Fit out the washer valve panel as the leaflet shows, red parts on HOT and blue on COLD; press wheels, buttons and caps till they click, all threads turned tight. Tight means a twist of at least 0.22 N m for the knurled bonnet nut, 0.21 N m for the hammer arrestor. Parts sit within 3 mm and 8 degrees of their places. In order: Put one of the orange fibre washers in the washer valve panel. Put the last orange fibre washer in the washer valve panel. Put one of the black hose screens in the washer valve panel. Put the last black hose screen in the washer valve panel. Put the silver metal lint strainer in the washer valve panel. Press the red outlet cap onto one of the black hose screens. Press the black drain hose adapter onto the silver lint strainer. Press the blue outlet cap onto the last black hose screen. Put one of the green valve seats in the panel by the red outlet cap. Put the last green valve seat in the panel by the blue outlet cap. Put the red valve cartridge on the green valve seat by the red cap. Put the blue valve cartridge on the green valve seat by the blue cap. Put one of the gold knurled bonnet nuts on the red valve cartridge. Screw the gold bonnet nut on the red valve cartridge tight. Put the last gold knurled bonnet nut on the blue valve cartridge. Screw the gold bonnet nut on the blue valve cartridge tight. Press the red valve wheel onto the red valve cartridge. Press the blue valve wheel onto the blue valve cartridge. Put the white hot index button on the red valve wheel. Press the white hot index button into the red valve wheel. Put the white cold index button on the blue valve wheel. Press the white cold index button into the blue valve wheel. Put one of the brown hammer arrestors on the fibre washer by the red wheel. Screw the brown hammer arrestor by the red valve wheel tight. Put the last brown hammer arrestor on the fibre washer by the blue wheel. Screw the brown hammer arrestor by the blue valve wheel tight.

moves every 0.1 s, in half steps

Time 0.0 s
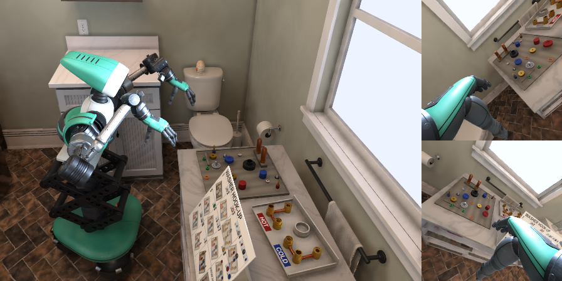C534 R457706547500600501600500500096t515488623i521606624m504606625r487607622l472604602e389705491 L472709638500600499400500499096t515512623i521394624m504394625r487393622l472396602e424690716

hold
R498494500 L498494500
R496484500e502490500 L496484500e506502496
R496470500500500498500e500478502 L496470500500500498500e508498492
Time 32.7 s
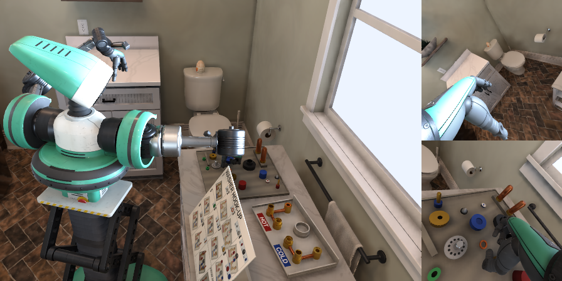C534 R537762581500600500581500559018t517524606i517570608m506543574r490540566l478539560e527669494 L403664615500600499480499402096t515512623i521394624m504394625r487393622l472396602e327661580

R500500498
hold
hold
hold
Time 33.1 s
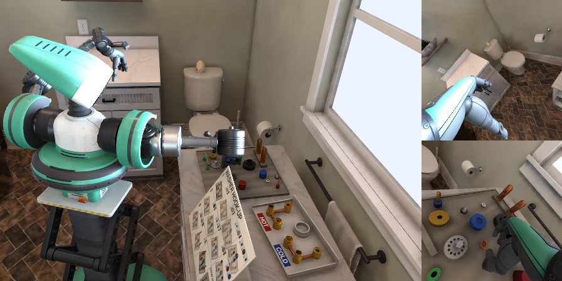C534 R537762581500600500581500559018t517524606i517570608m506543574r490540566l479539560e527669494 L403664615500600499480499402096t515512623i521394624m504394625r487393622l472396602e327661580

R500518502e497514510
R502538502e497518516
R502544500e497514516
R500534500
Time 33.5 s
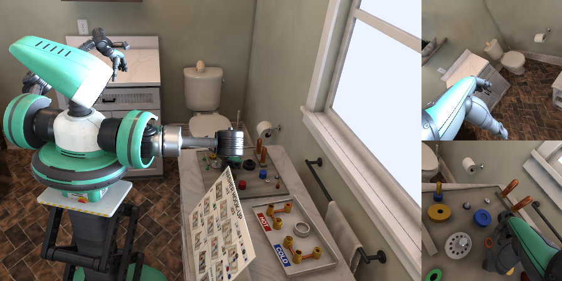C534 R537770581500600500581500559018t517524606i517570608m506543574r490540566l478539560e526672497 L403664615500600499480499402096t515512623i521394624m504394625r487393622l472396602e327661580

R500516500
hold
hold
Rt500503500i500498500
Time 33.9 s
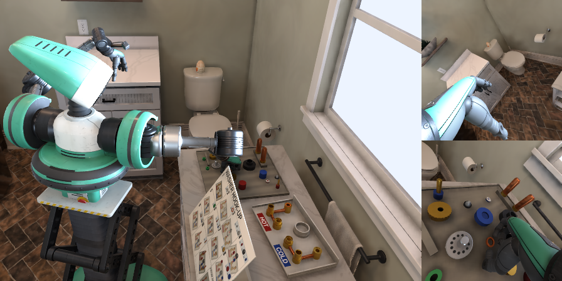C534 R537771581500600500581500559018t517524606i517570607m506543574r490540566l479539560e526672498 L402664615500600499480499402096t515512623i521394624m504394625r487393622l472396602e327661580

Rt500505500i500495500
hold
Ri500495500
Rt500502500i500495500
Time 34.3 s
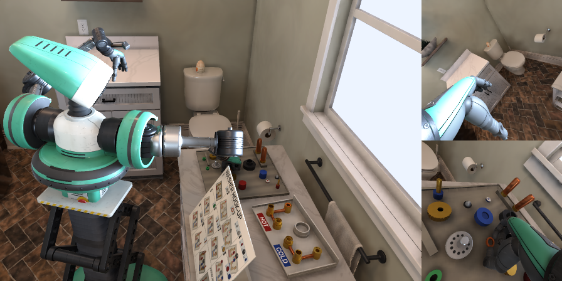C534 R537771581500600500581500559011t517528606i518565608m506543574r490540566l479539560e526672498 L403664615500600499480499402096t515512623i521394624m504394625r487393622l472396602e327661580

hold
Rt500502500i500495500
R500500500t500503500i500495500
Rt500499500i500499500
Rt501502498i501498498m500500499r500500499l500500499
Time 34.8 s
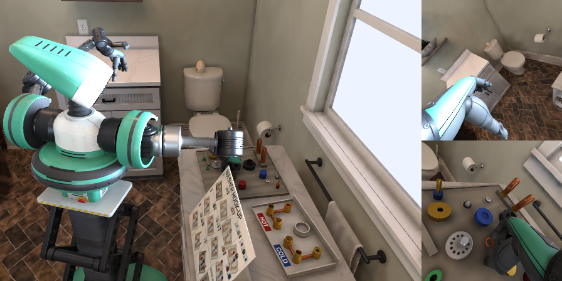C534 R537771581500600500581500559008t517529607i518561608m506543574r490540566l478539560e526672498 L402664615500600499480499402096t515512623i521394624m504394625r487393622l472396602e327661580

Rt501503498i501497498m500500497r500500497l501500497
Rt501504498i501496498
Rm500500497r500500497
Rm500500497r500500497l501501497
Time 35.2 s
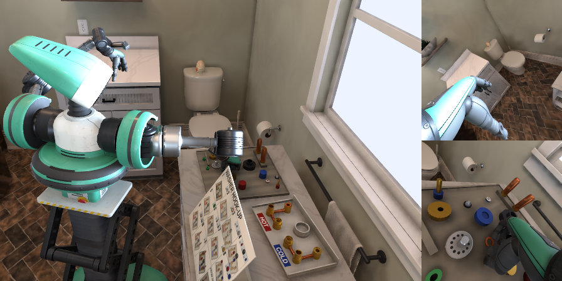C534 R537771581500600500581500559008t518530606i518562608m506544571r490540562l479539557e526672498 L402664615500600499480499402096t515512623i521394624m504394625r487393622l472396602e327661580

Rm500500497
R502498498m500500497r500500497
R511482491m500500497r500501497l500500498
R521462479500502500500
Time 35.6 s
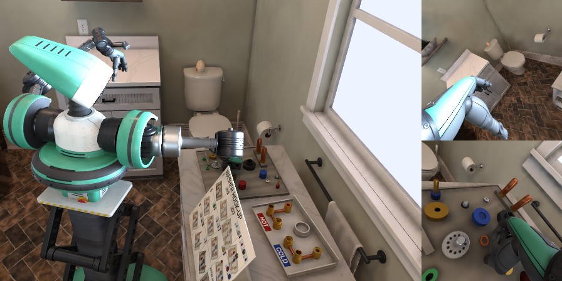C534 R538768579500600500581500558003t518533605i519558606m506544567r490540559l479540554e526672496 L403664615500600499480499402096t515512623i521394624m504394625r487393622l472396602e327661580

R536448456500512500500t500502500i500498500m500501498l500501499
R550442435500522500500t500502500i500498500m500501498r500501499l500501499
R543454438500520500500t499503502i500498502m500500508r500499508l500499507
R522480469500510500500t499504502i500497502r500499508
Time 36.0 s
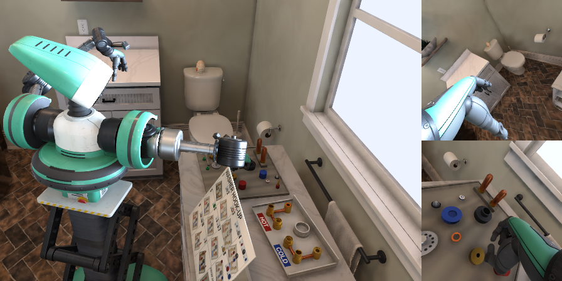C534 R547758568500600501588499548000t518535606i519556607m506543569r490540562l479539556e527669481 L403664615500600499480499402096t515512623i521394624m504394625r487393622l472396602e327661580

Rt499504501i500497501
R500500504498500500500i500495500
Rt500503500
Rt500504500
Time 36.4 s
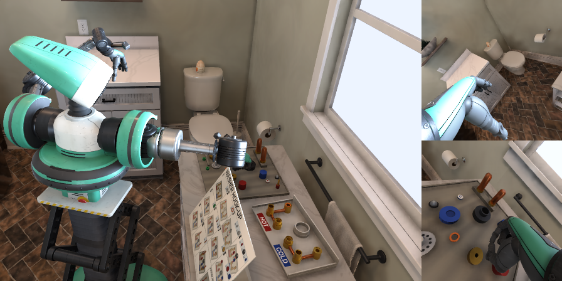C534 R547758568500600500588500548000t517539607i519552608m506544574r490540566l479539560e527669480 L403664615500600499480499402096t515512623i521394624m504394625r487393622l472396602e327661580

Rt500504500
R498496500t500497500i499506500
R496488504t501491499i499511499
R491482512500498500500t500486500i498515499
